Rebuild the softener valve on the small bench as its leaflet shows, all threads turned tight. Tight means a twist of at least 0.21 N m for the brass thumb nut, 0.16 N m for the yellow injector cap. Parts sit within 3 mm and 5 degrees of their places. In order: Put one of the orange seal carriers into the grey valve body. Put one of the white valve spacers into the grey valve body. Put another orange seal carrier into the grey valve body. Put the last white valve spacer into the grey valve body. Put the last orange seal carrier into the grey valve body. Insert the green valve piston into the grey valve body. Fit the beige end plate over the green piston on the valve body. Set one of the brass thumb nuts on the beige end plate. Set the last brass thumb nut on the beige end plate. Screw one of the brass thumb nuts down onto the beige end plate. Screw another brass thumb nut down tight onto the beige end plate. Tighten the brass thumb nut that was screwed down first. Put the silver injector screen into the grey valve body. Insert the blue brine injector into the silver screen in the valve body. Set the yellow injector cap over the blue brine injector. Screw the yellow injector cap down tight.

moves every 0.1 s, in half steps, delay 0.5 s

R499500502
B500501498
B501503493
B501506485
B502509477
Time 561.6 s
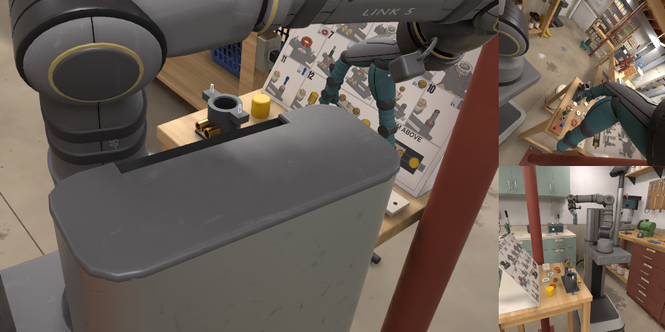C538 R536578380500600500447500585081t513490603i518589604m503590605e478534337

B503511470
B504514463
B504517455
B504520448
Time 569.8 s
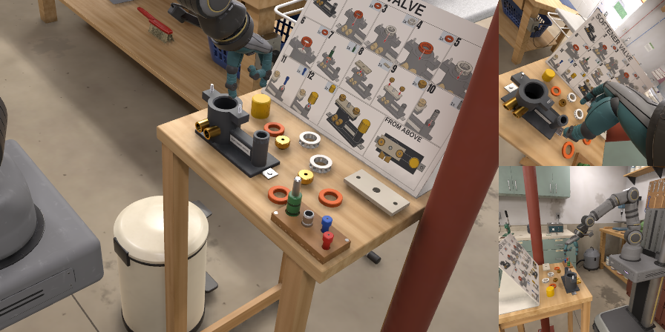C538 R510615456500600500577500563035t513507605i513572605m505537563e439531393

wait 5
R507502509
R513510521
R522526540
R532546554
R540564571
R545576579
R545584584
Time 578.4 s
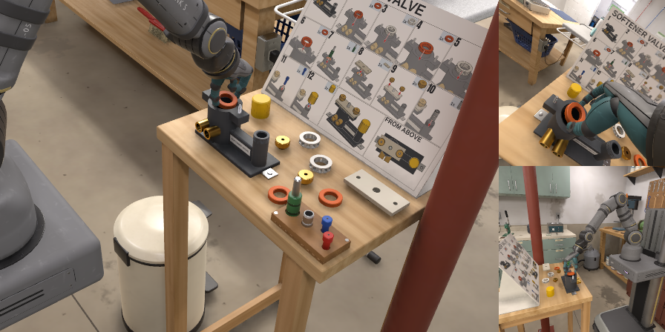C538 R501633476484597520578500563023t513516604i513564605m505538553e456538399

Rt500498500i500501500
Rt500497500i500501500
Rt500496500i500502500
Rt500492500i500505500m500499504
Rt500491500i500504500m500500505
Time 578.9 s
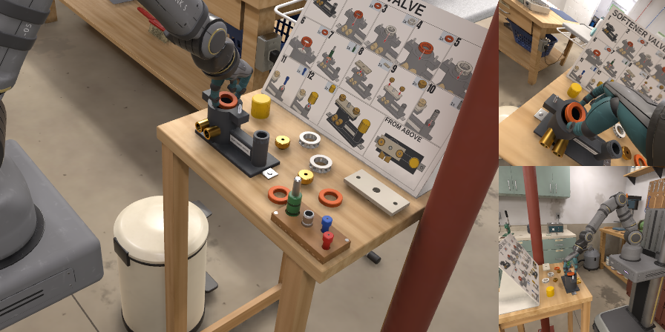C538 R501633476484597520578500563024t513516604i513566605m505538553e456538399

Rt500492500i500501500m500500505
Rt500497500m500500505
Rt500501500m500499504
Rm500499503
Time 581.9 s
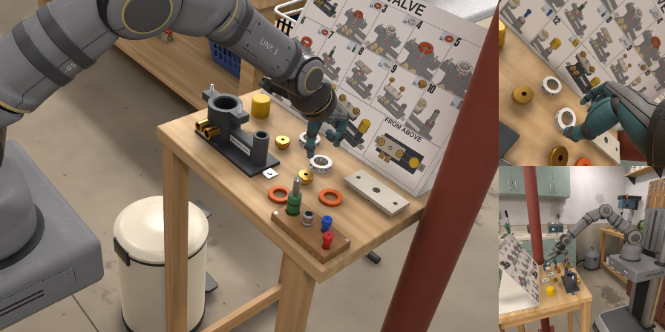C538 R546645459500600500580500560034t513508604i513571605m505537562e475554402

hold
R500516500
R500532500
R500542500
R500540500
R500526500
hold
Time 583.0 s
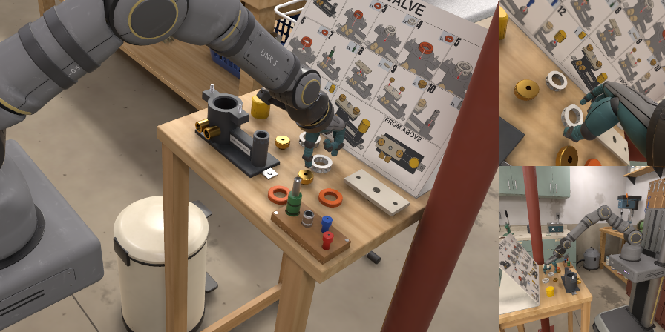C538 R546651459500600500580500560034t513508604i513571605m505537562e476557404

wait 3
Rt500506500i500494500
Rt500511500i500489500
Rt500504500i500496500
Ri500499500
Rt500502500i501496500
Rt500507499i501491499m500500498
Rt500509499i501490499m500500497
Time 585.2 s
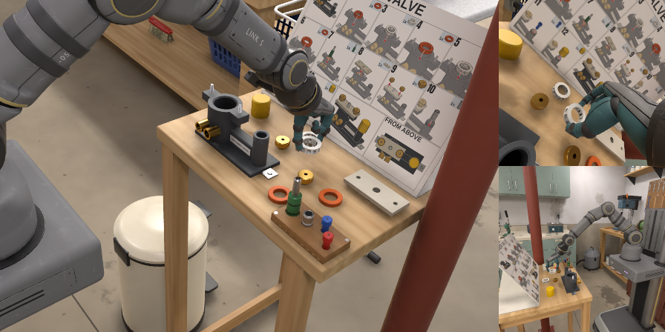C538 R538642463499600502580500560024t513514604i513564606m505537556e471551404

R396476541504500506500t500510498i501490498m500501498
R418502531504500506500
R448522520505500504500
R476526510505500504500t500506499i501494499
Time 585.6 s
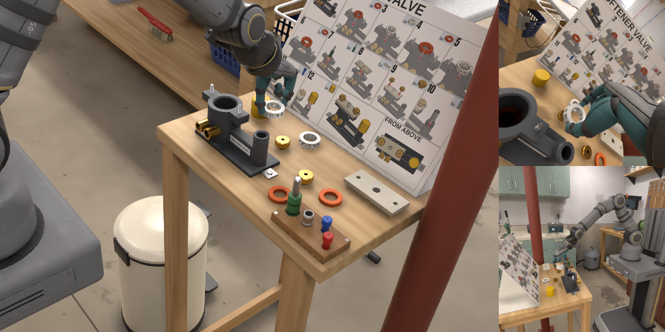C538 R520629470497600505580499560024t513514605i512563605m505537555e457540404

R492520503t500505500i501496500m500499501
Rm500499502
hold
Rt500505499m500500502
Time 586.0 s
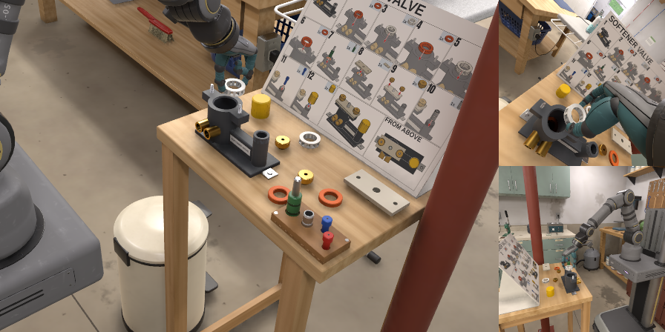C538 R502625477494600508580500560024t513514604i512563605m505538553e445535405

hold
hold
hold
hold
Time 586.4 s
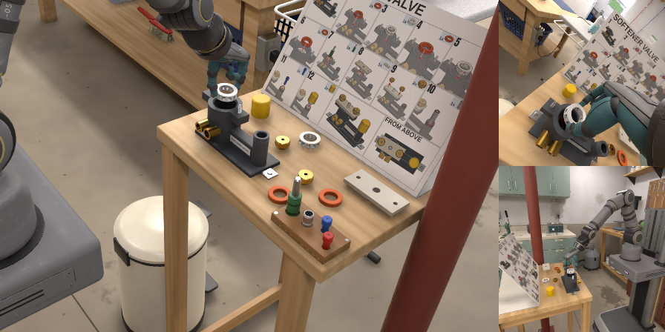C538 R501628477493599509580500560024t513514605i513564606m505537555e445535406

hold
R503510499
R503520499
R503526499
R503526499
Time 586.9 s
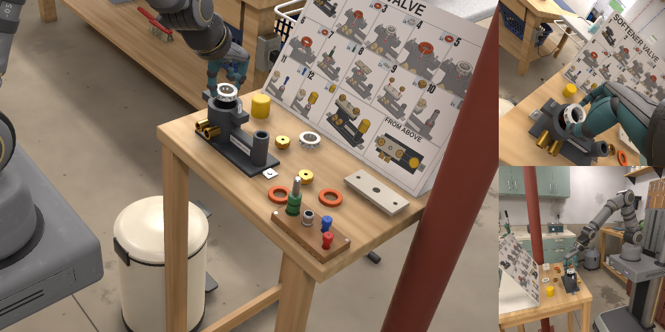C538 R501628477493599509580500560024t513514604i513564606m505537556e445535406

hold
hold
R501502498
hold
hold
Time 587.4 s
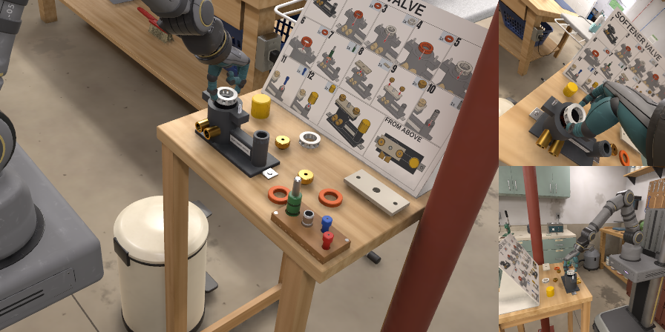C538 R501631477493599509580500560024t513514604i513564606m505537556e446536408

hold
hold
R503500499
hold
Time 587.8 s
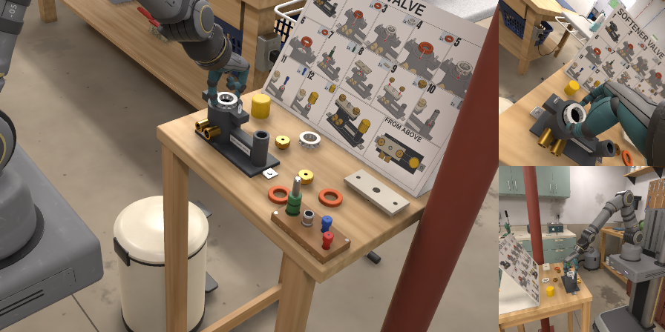C538 R501633477493599509580500560024t513514604i513564606m505537556e446536408

hold
Rt500503500i500496499
Rt500501500i500499500
Rt500499500i500501500
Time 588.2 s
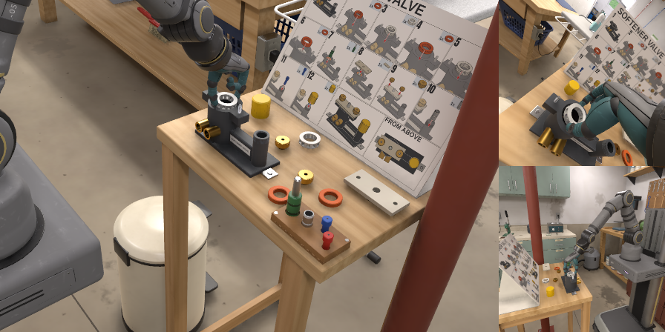C538 R501633477493599509580500560024t513514604i513564606m505537556e446536408

Rt500499500i500502500
Rt500498500i500502500
Rt500498500i500503500
Rt500496500i500506500m500500501
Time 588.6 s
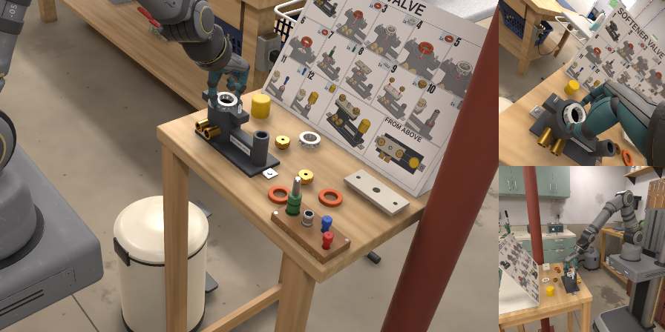C538 R501633477493599509580500560024t513514604i513564606m505537556e447537408

Rt500497500i500505500m500500503
Ri500502500m500500504
Rm500500504
Rm500500503
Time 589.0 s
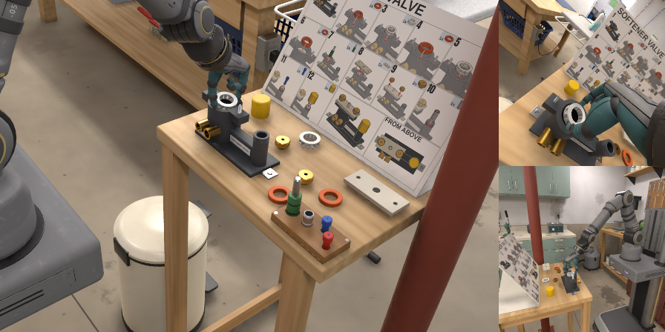C538 R501633477493599509580500560027t513512604i513566606m505537556e447537408

hold
hold
R505494493t500499500
R511486483498502499500
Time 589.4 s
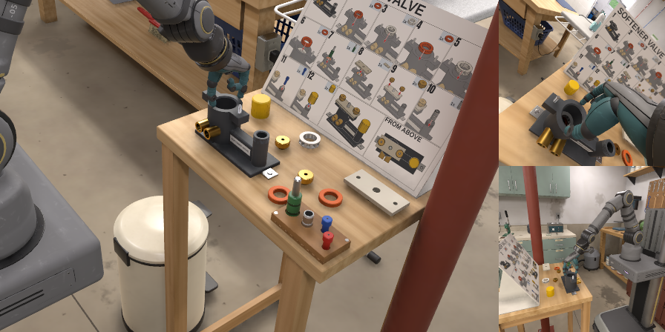C538 R501633477493599509580500560033t513509604i513571606m505537559e447537408

R525484461496508498500
R537488442496512498500
R551496419494514498500
R560504403494516498500
R563514394495516496500
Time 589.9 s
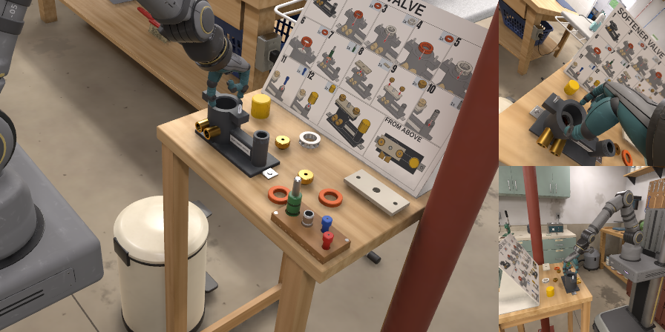C538 R502633476493599509580500560033t513508604i513570606m505537562e447536408

R566522393495518496500
R565532397493518495500
R562540402493518497500
R553548414493518497500
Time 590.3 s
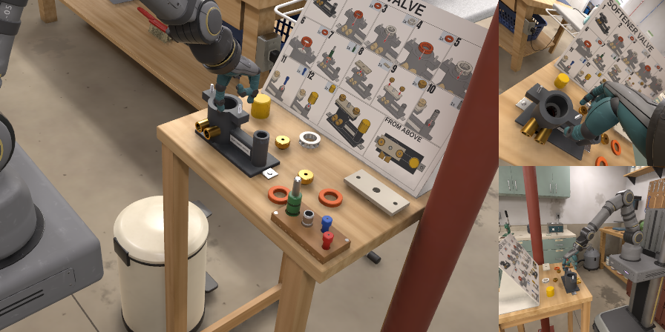C538 R508631466495600507584501554033t513508604i513570606m505537562e447535403

R543554429494516498500
R528550453494516498500
R517540475494514498500
R508524490
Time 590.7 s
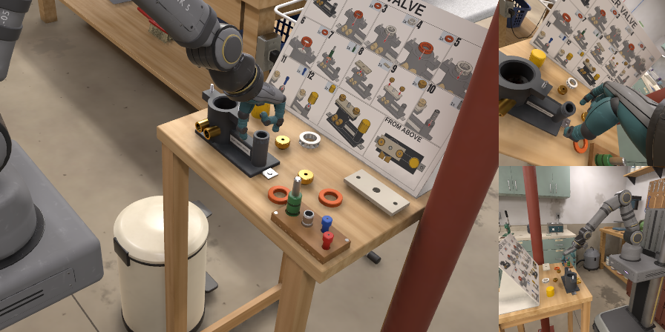C538 R519635448498600504589500545033t513508604i513570606m505537562e451536400

hold
hold
hold
hold
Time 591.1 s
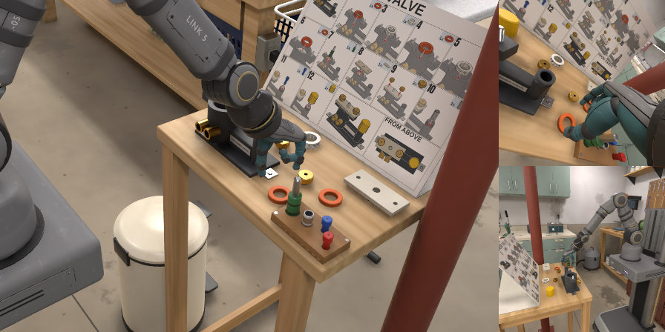C538 R526644437499600501593501536033t513508604i513570606m505537562e455539405

hold
hold
hold
hold
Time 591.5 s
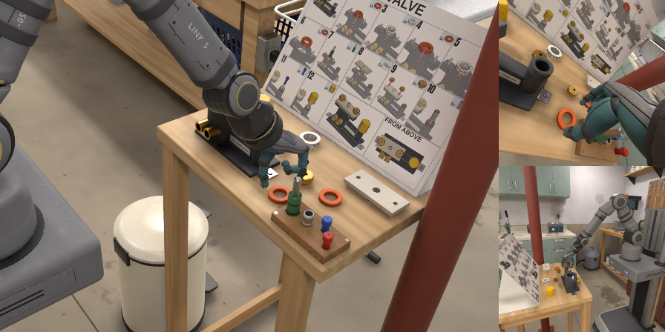C538 R526646436500600500594500534033t513508604i513570606m505537562e455540407

hold
R500516500500502500500
R500530500
R500542500
R500538500e510522534
R500526500501500498500e504516528
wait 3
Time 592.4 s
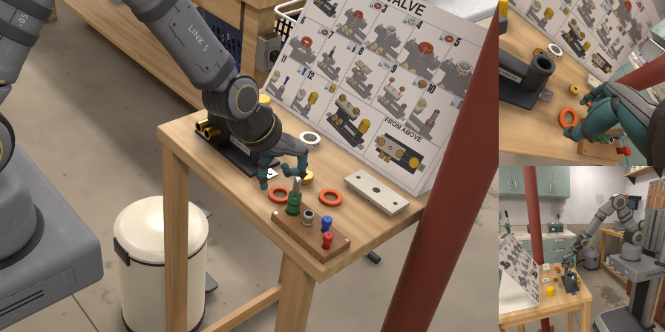C538 R526649436500600500594500533033t513508604i513570606m505537562e456542410

Rt500503500i500498500
Rt500509500i500492500
Rt500502500i500498500
Rt500506500i500495500
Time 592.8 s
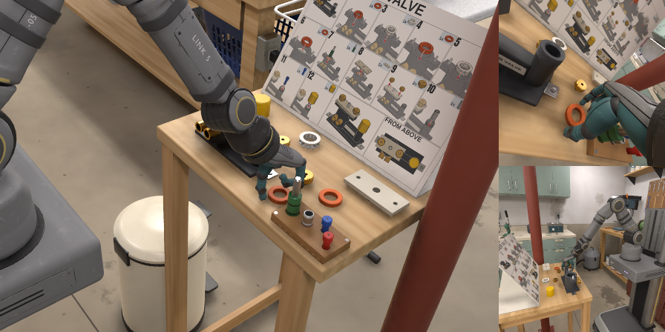C538 R526653436500600500594500533033t513508604i513570606m505537562e457544413

Rt500510499i501491499m500500497
Rt500512498i501489498
R502500501t501511498i501489498
R502486501t501511498i501489498m500500497
R498468504502498501500
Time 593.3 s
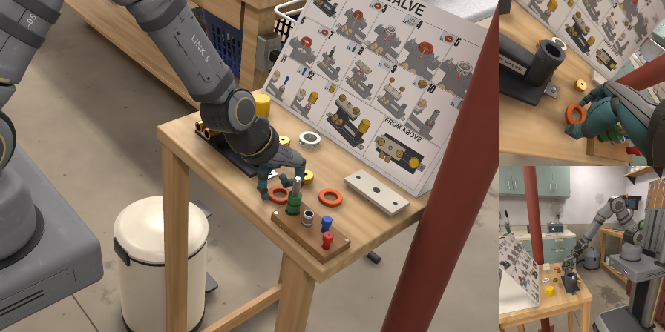C538 R526653436500600500594500533028t513512605i512567606m505537562e456544413

R492440514506496502500m500500497
R481418529509494504500
R468406552511494505500m500500498
R455404572513492505500
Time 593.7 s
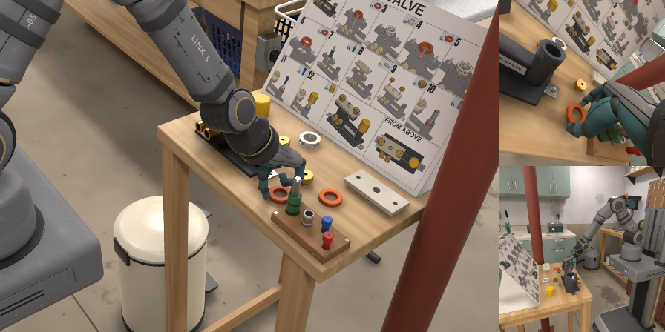C538 R526653436500600500594500533022t513516604i513564605m505537558e456543413

R443414589514492508500m500500498
R439426600514492508500
R433442609514492508500
R429458613515492506500
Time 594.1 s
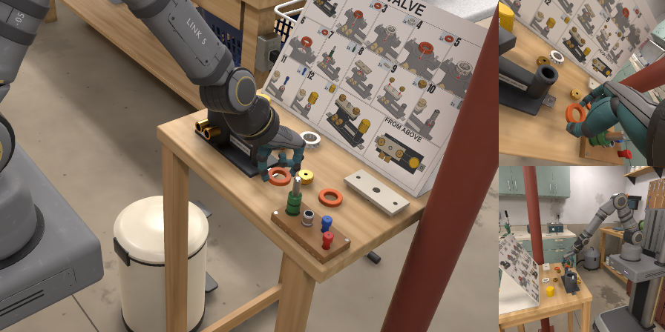C538 R524643440499600504594500535022t513516604i513564605m505537556e454539407

R432480611515492506500
R440502597513492505500
R458522569513492505500
R475530539513494505500
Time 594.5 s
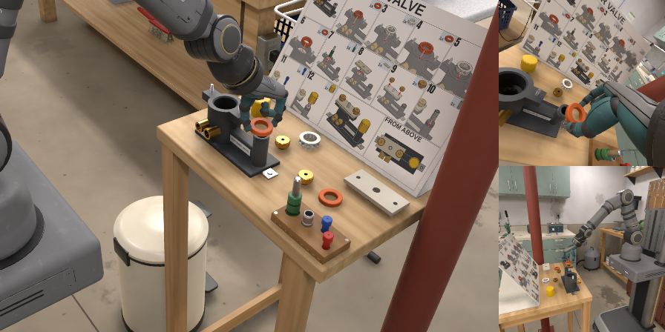C538 R515628455495599511592500539022t513516604i513564605m505537554e446534399

R489524517
hold
R499504502502498501500
hold
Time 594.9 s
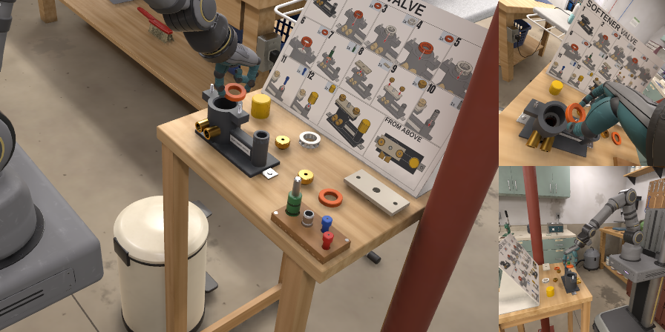C538 R504625473491598518590500543022t513516604i513564605m505537553e443533403

R503500499
hold
hold
hold
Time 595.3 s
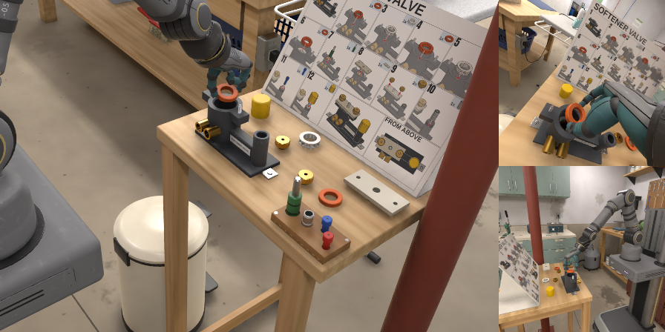C538 R501629477489597523589500545022t513516604i513564605m505537553e444535406

hold
hold
R501508498
R499518497
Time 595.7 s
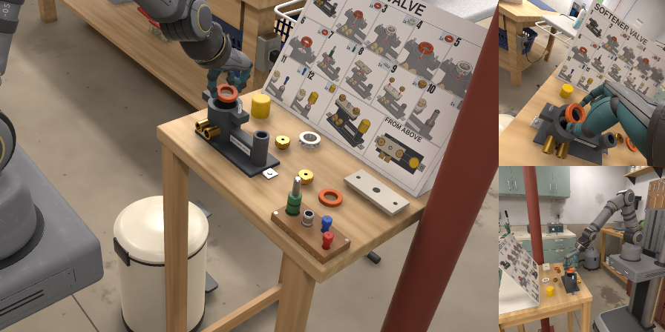C538 R501629477488597523589500546022t513516604i513564605m505537553e445535405

R499524497
R501520498
R501514498
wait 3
Rt501508499i501492499m500501499
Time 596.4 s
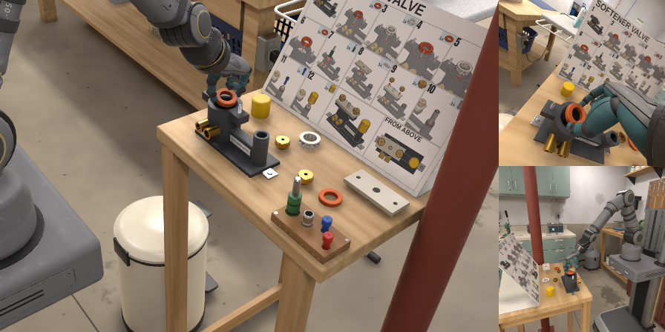C538 R501632476488597523589500546022t513516604i513564605m505537553e445536407

Rt500503500i500497500m500500499
Rt500499500i500501500m500499500
Rt500498500i500501500m500499501
Rt500498500i500501500
Rt500497500i500502500
Rt500494500i500504500m500500501
